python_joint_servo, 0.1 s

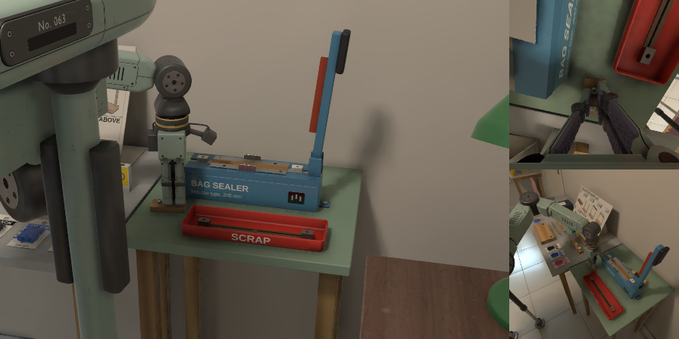R joints -61 103 96 119 82 79 12, 654 18 33, 0 0 -100, -93 -37 0, 9. Torso joints 612. Base. Camera -449 -498 642, 87 27 -41, 31 -95 3
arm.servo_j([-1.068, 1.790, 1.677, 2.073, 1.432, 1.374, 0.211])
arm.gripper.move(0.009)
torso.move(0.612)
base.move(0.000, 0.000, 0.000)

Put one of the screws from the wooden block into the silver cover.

arm.servo_j([-1.071, 1.809, 1.647, 2.070, 1.400, 1.392, 0.207])
arm.gripper.move(0.000)
